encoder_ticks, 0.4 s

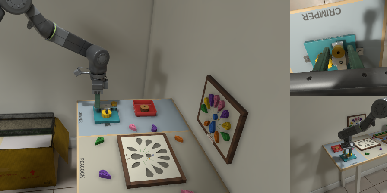R joints -40 53 67 0 60 29, 560 342 57, 0 0 -100, -20 98 0, 37. Torso joints 410. Camera 771 -696 680, 0 88 -48, 99 5 10
1587,2655,2811,2049,2725,2379,37,410

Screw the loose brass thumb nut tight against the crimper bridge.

1587,2656,2810,2049,2728,1776,37,410
